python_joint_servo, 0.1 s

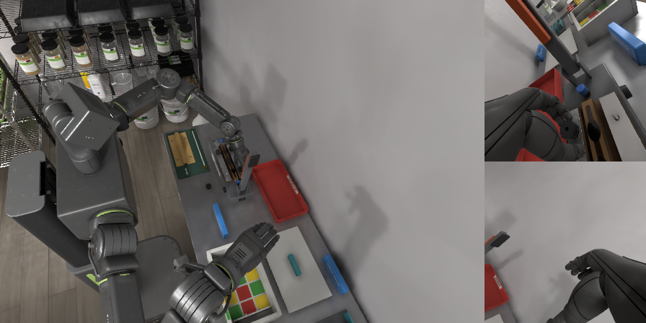R joints 148 96 -93 113 112 -75 0, 380 -370 1343, 44 23 -87, 76 41 50, 81, tips 13 -10 103, 18 89 104, 3 90 105, -11 90 102, -24 88 86. L joints 92 37 -112 88 112 -37 -33, 551 92 934, 0 2 -100, -34 94 2, 33, tips 13 -15 105, 20 -61 105, 5 -61 105, -8 -34 55, -18 -33 50. Torso joints 757. Base. Camera 232 -575 1978, 26 54 -80, 93 -35 7
right.servo_j([2.585, 1.680, -1.618, 1.978, 1.961, -1.306, 0.003])
right.gripper.move(0.081)
right.move_thumb(0.013, -0.010, 0.103)
right.move_index(0.018, 0.089, 0.104)
right.move_middle(0.003, 0.090, 0.105)
right.move_ring(-0.011, 0.090, 0.102)
right.move_little(-0.024, 0.088, 0.086)
left.servo_j([1.604, 0.651, -1.949, 1.536, 1.947, -0.646, -0.569])
left.gripper.move(0.033)
left.move_thumb(0.013, -0.015, 0.105)
left.move_index(0.020, -0.061, 0.105)
left.move_middle(0.005, -0.061, 0.105)
left.move_ring(-0.008, -0.034, 0.055)
left.move_little(-0.018, -0.033, 0.050)
torso.move(0.757)
base.move(0.000, 0.000, 0.000)

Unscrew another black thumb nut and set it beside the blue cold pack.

right.servo_j([2.585, 1.682, -1.619, 1.977, 1.961, -1.306, 0.000])
left.servo_j([1.450, 0.509, -1.713, 1.178, 2.193, -1.159, -1.393])
left.gripper.move(0.031)
left.move_thumb(0.013, -0.017, 0.105)
left.move_middle(0.005, -0.062, 0.105)
